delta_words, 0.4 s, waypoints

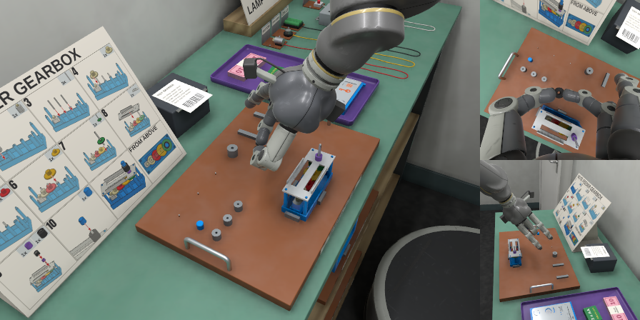R 10 490 529, -49 86 10, 15 -3 99, 11, tips 0 -19 158, 30 105 171, 0 15 160, -30 105 171. Camera 624, -3 70 71, 100 5 0

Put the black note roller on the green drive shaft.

R right 82 up 17 away 20 tipnear 1 ccw 5 close 11t500503498i500491504m500495497r500491505
